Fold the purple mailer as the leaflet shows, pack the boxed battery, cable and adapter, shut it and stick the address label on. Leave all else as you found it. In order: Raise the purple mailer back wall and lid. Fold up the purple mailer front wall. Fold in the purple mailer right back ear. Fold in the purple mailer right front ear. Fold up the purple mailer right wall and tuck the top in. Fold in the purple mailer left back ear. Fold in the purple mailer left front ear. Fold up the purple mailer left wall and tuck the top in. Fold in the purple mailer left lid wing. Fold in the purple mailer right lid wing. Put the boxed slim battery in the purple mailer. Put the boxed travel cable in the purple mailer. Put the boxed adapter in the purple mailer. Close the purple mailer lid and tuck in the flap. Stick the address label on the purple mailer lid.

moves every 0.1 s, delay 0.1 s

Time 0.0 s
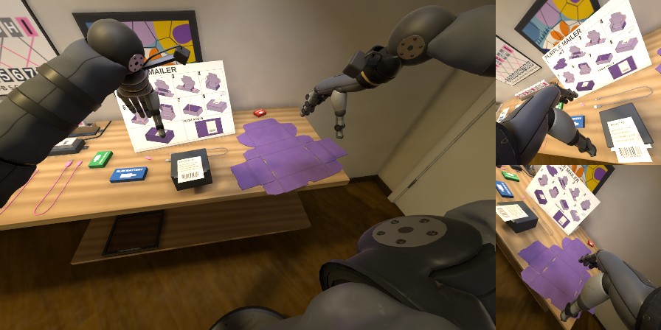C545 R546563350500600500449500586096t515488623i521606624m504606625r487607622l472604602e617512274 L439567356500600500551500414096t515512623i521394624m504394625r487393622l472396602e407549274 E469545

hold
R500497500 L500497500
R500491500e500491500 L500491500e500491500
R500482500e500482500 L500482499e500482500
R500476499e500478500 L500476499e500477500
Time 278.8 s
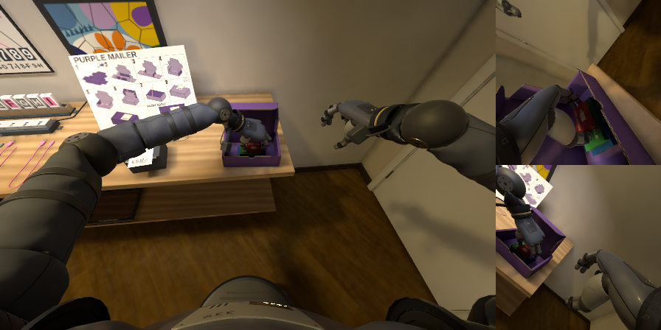C552 R557584342492595530475469592057t515511624i524582626m506583626r490540566l479539559e632566262 L506626370500596529400501498059t515492625i524418625m506417626r490457556l478459551e419571310 E500552

Lt500499500r500501504
L500498500t500498500r500502507l501502506
L500495499l501501503
L500487498r500500504
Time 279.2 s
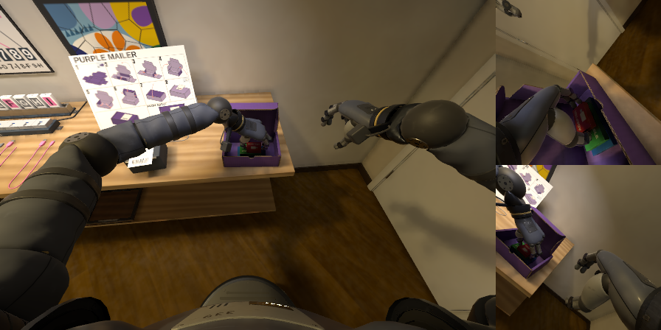C552 R557584342492595530475469592057t515511624i524582626m506583626r490540566l479539559e632566262 L506625370500596529400501498059t515491625i524417625m506417626r490459561l478460555e419571310 E500552

L500481495r500500502l500500502
L500479485r500500502
L500482473
L500489461r500500502l500500502
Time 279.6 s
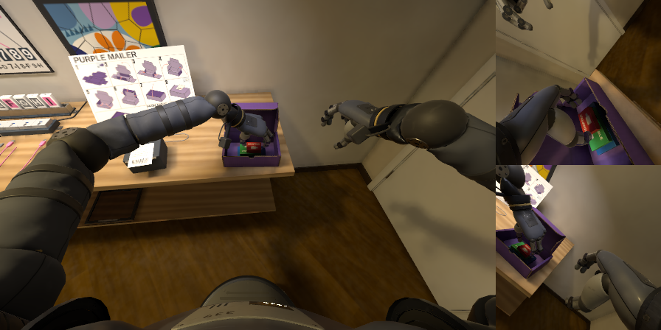C552 R557584342492595530475469592057t515511624i524582626m506583626r490540566l479539559e632566262 L506617363500596530400501498059t515490625i524417625m506417626r490459565l478461558e414567310 E500552

L500495453r500501501e481495493
L499497452e481496492
L496496457500498499500e481497491
L489494469499493498500
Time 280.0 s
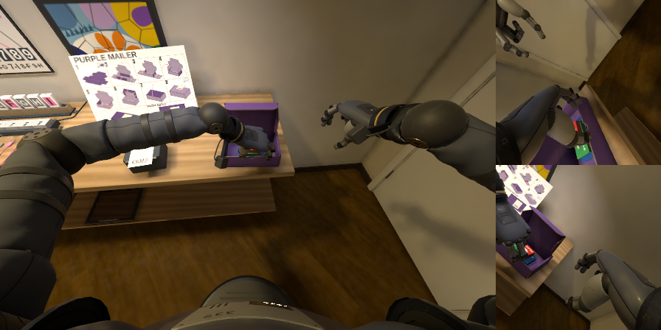C552 R557584342492595530475469592057t515511624i524582626m506583626r490540566l479539559e632566262 L506615346500595530400501498059t515490625i524417625m506417626r490460566l478461559e408566307 E500552

L480490482499489496500l501500500
L473487493499486495500
L469486499499484494500
L468485501499483493500
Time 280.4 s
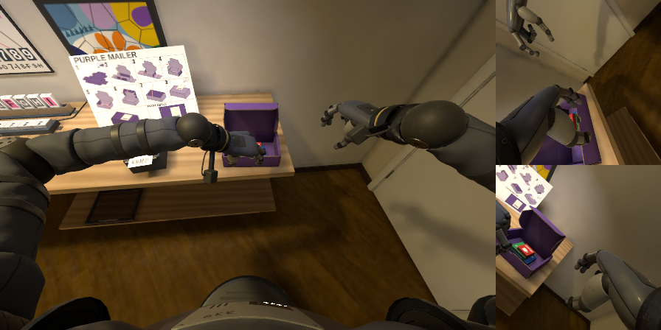C552 R557584342492595530475469592057t515511624i524582626m506583626r490540566l479539559e632566262 L496610339501596530402507480059t515490625i524417625m506417626r490460566l479461559e397565301 E500552

L468485501499482493500
L468485501499482494500
L468485501499483494500
L468485502499483494500
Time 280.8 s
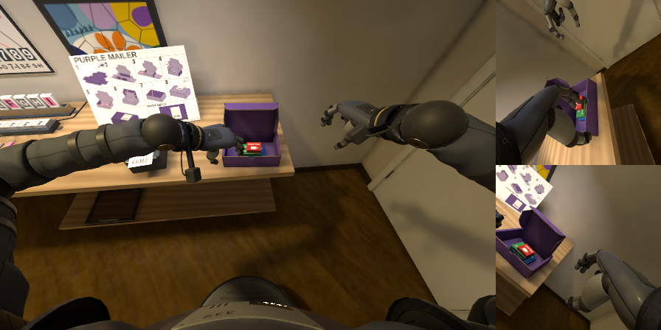C552 R557584342492595530475469592057t515511624i524582626m506583626r490540566l479539559e632566262 L482604339503596529412517455059t515490625i524417625m506417626r490460566l479461559e385565290 E500552

L468485502499483494500
L468485501499483494500
L468485501499482494500
L468485501499482494500e485490477
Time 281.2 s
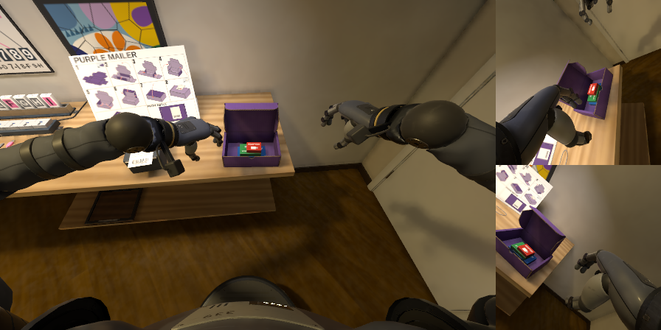C552 R557584342492595530475469592057t515511624i524582626m506583626r490540566l479539559e632566262 L468597340505596529429524434059t515490625i524417625m506417626r490460566l479461559e376563279 E500552

L468485501499483494500
L468485501499483494500
L469485501499483494500
L469485501500483494500
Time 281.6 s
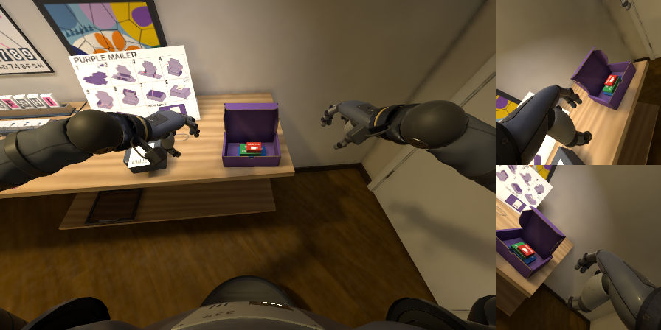C552 R557584342492595530475469592057t515511624i524582626m506583626r490540566l479539559e632566262 L454591340507595529452528417059t515490625i524417625m506417626r490460566l479461559e369559269 E500552

L470486501500483494500
L476489501499487495500
L483492501499491497500
L492495501500495499500
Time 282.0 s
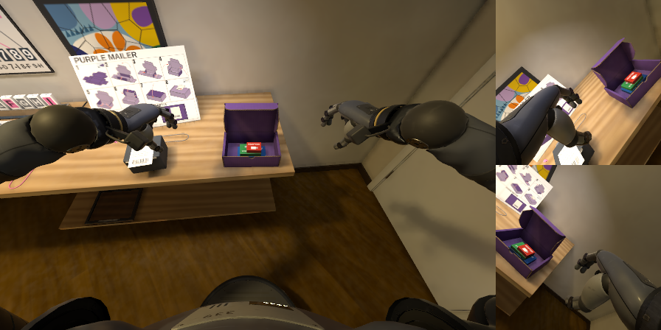C552 R557584342492595530475469592057t515511624i524582626m506583626r490540566l479539559e632566262 L443585341508595530473531409059t515490625i524417625m506417626r490460566l479461559e365556260 E500552

hold
hold
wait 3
L500501499
hold
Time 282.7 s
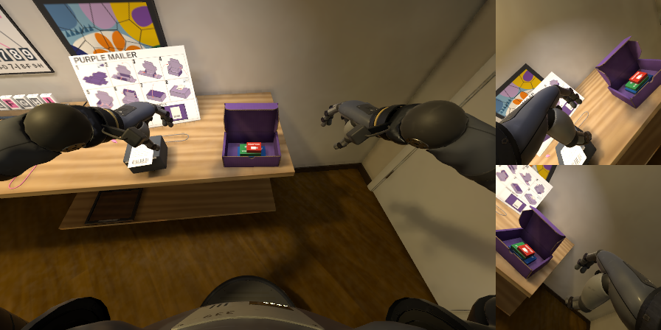C552 R557584342492595530475469592057t515511624i524582626m506583626r490540566l479539559e632566262 L442584341508595530476531408059t515490625i524417625m506417626r490460566l479461559e365556259 E500552

hold
hold
Rt504503501i500504500
Rt530518499i501519498m500511501r500499505l500500501
Rt551542486i502538489m500534499r498509534l500499513
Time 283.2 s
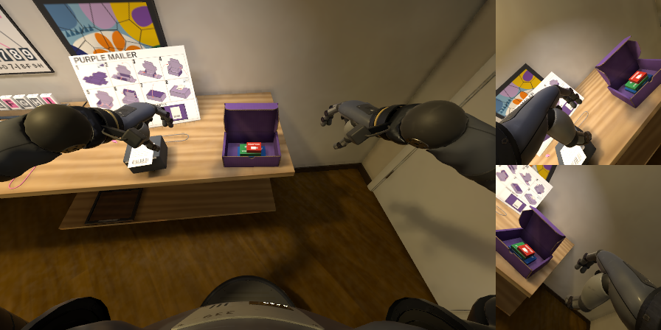C552 R557584342492595530475469592057t523515626i524588626m506585626r490540567l479539559e632566262 L442585341508595530476531408059t515490625i524417625m506417626r490460566l479461559e365556259 E500552

Rt550562468i502547479m499554488r494551554l492521540
Rt520570455i501536480m498555477r493595532l482563538
Rt490557460i501520486m498537478r494590502l479577515
Rt487531477i501511490m499516488r498557478l487559491
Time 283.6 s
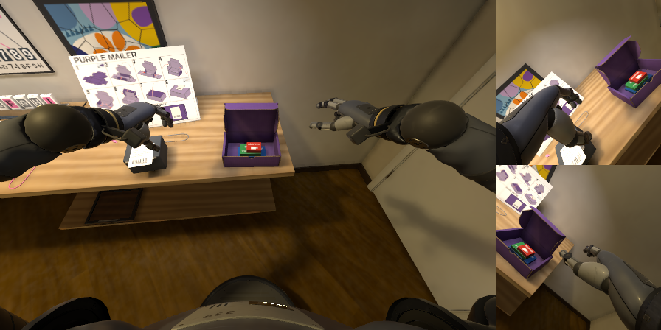C552 R557584342492595530475469592042t573582589i526634606m505643611r483608620l467576605e632566262 L442585341508595530476531408059t515490625i524417625m506417626r490460566l479461559e365556259 E500552

Rt488514490i501507492m500505495l497529483
Rt494505497m500502498r500508492l501510491
R500504498500499500500t495502500l501505494 L505499502499499500500t500508500i499491500m500491500
R499512496500497500500 L513497507497498500500t500510500i499489500m500489500
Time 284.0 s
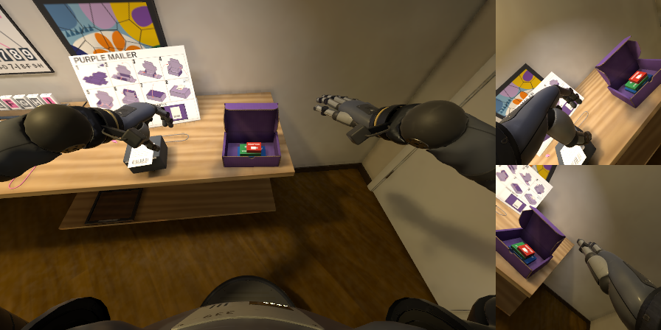C552 R557584342492595530475469592029t557604573i527643597m505653602r482644599l460621587e632566262 L442585341508595530476531408059t515490625i524416625m506417626r490460566l479461559e365556259 E500552

R499523493499493500500 L525496513494496501500
R499533489499490500500l500501500 L537494519491494501500e531502561
R499539487499489500500 L545492523489493501500
R498542486499488500500 L548491524488492502500
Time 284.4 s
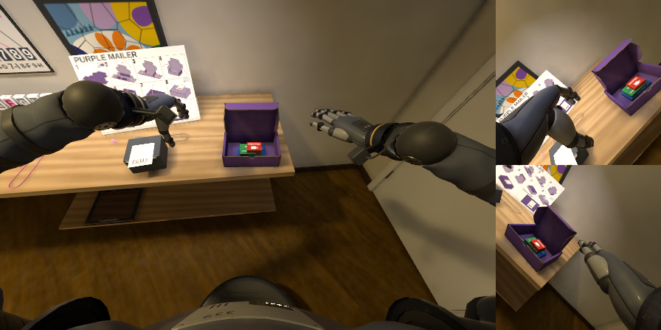C552 R556595338489595528465470589029t555604574i527643596m505654602r482645598l460623585e635566256 L454582347506598520482521404079t515500625i523406625m506406626r490460566l479461559e373557276 E500552

R497542485499488500500 L548492523488492502500
R497542485499488500500 L547492523489492502500
R496541485500488500500 L546492523490492502500
R494540486500490500500 L545493523491493501500e554484532
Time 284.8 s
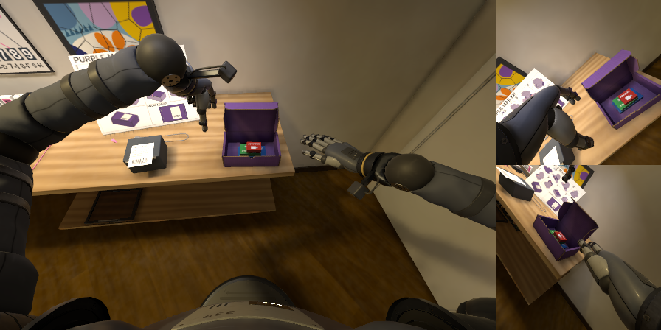C552 R554616331484596524447471580029t555604574i527643596m505654602r482645598l460623585e636566249 L477579358501600501496501400079t515500625i523406625m506406626r490460566l479461559e402553306 E500552

R487535488500495500500 L539497523493495501500e548487524
R478528491502500501500 L530501523496497501500
R470522493503505502500 L523505524498498500500
R465519494504509502500 L519506524
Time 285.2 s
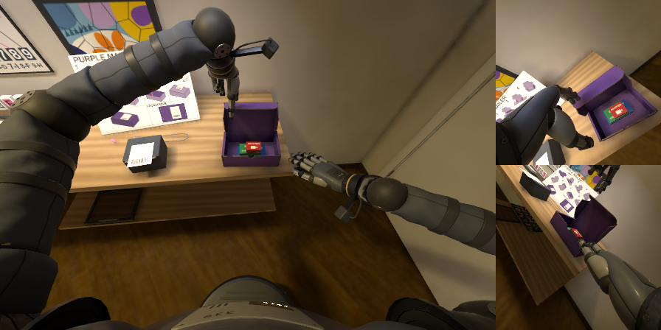C552 R547628327483595525445470578029t555604574i527643596m505654602r482645598l460623585e634573250 L490578366500600492501492400079t515500625i523406625m506406626r490460566l479461559e417550312 E500552

R464518494505510502500 L518508523
R464517495505510503500e469553498 L518508523
R466517496504510502500e466549497 L517509521
R467517498504508501500e464544496 L514511518
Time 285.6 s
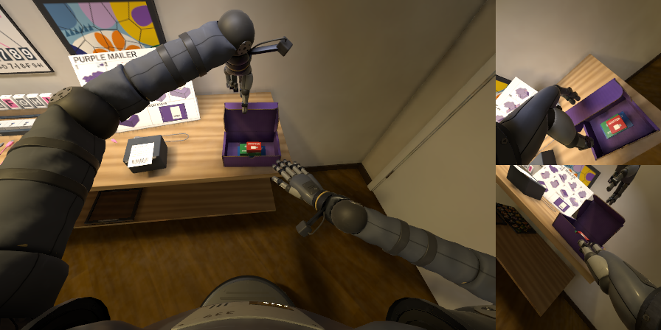C552 R532636325483593533458463583029t555604574i527643596m505654602r482645598l460623585e623596250 L498582377500600492502492400079t515500625i523406625m506406626r490460566l479461559e429550316 E500552

R470516501503505501500e467535498 L509515513
R475514505 L504519506
R482511506501501500500 L501518502
R487508505 L500514500
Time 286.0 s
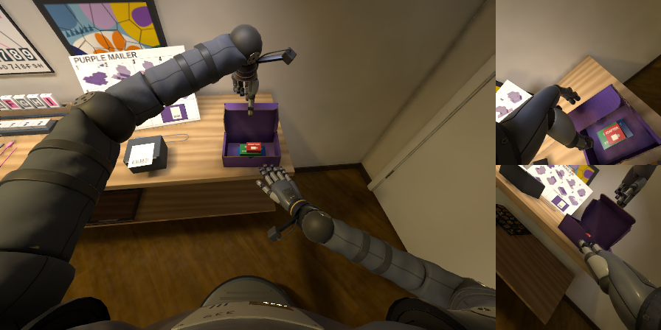C552 R519643327485591538465459584029t555604574i527643596m505654602r482645598l460623585e608613250 L502590381500600492502492400079t515500625i523406625m506406626r490460566l479461559e435554316 E500552

R492505503500500500500 L500508500
L500503500
hold
hold
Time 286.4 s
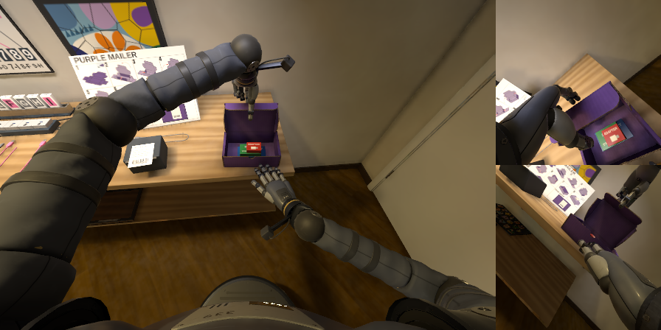C552 R517645328485591538465459584029t555604574i527643596m505654602r482645598l460623585e605614251 L502592381500600493501493400079t515500625i523406625m506406626r490460566l479461559e435555316 E500552

hold
R500500503 L500502498
R500500507 L500505496
R500500509 L500508490501500500500
R501500509 L500508484502500500500
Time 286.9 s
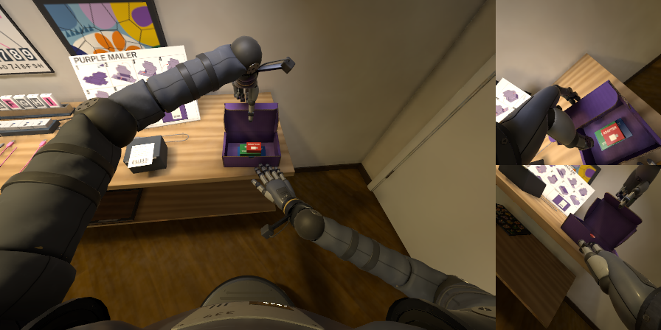C552 R517645329484591538465459584029t555604574i527643596m505654602r482645598l460623585e605614252 L502593381500600493501493400079t515500625i523406625m506406626r490460566l479461559e434556316 E500552

R501499505500500501500 L500507476503500500500
R500499502m500501499 L500507470504500500500
Rm499501498 L501510468504501500500e483506496
L501514470504501500500
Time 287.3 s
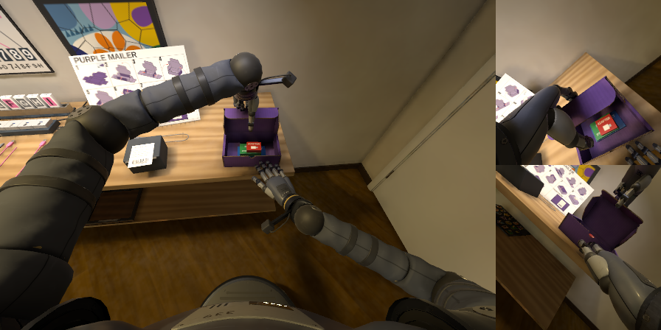C552 R518645331484591538465459584029t555604574i527643596m505653602r482645598l460623585e605614253 L502597369500600499501499400081t515500625i523404625m506404625r490460566l479461559e426560315 E500552

Rm499501498 L500519476502500500500m500502500
Rm499500499 L500523485i501502501
L500523498494500500500i501503501
Rm499500500 L500521509489500500500m500502500
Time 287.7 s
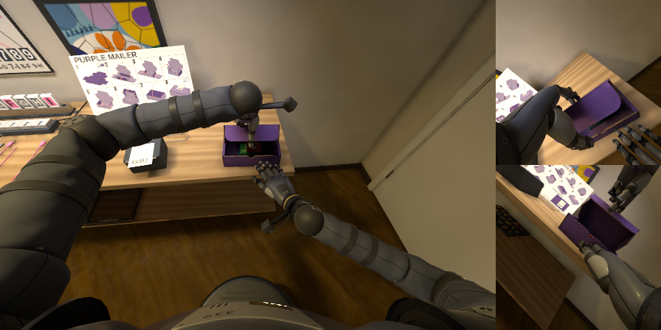C552 R518644332484591538465459584029t555604574i527643596m505653602r482645598l460623585e605614253 L502603361501600503501503400081t515500625i523405625m506405625r490460566l479461559e424563314 E500552

L500515514488500500500i500502500
Rm500499501 L500509512490500500500
Rm500499501 L500504507494500500500
Rm500499501 L500502502
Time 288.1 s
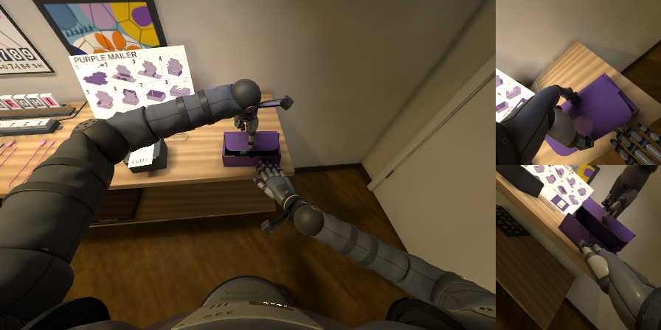C552 R517644331484591538465459584029t555604574i527643596m504653602r482645598l460623585e605614253 L502610365501599487501487401079t515500625i524407626m506406625r490460566l479461559e428565314 E500552

Rm500501500
hold
Rm500500501 Lt500497500i500503500m500505501
Rm500501499 L500502500500500500500t500489500i500511500m500512501
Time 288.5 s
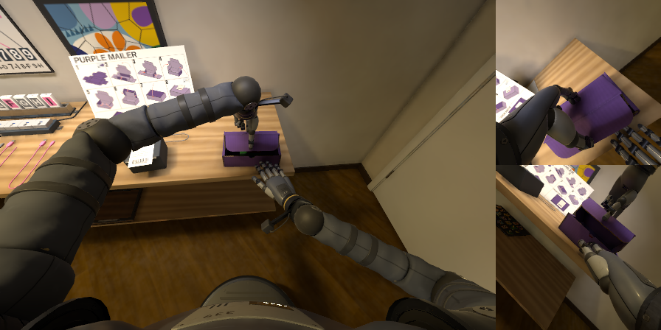C552 R518644332484591538465459584029t555604574i527643596m504653603r482645598l460623585e605614253 L502610366501599486501486401079t515501625i524407626m506406625r490460566l479461559e428565314 E500552

Rm500501498 L500503500501500500500t500489500m500512500
L500504500503500500500t500494500i499501500m500503499
L501504500505500500500r500499499l500500499
L501504501505500500500t500493500i499502500m500505499r500499498
